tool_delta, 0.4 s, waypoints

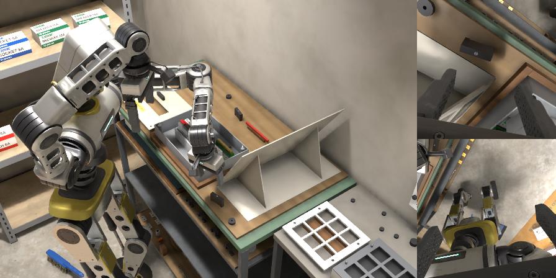R -185 748 969, 0 100 0, -19 0 -98, 110. L -23 1153 1134, 14 98 13, -80 4 60, 70. Base. Camera 1281, -2 66 76, 100 3 0

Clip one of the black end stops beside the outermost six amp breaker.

R500500500500500500500 L514479538498498512500 B500500500
